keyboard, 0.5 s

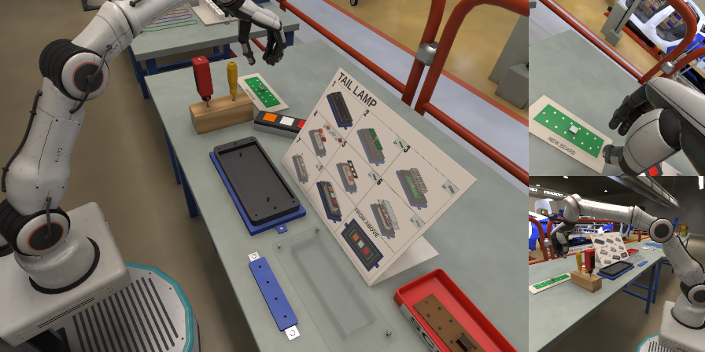R -15 511 1021, 0 100 -1, 90 0 43, 29, tips 21 41 176, 30 91 178, 6 92 178, -17 93 173, -39 95 155. Base. Camera 1533, 0 72 70, 100 0 0

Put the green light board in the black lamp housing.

> a4 f84 w67 x1
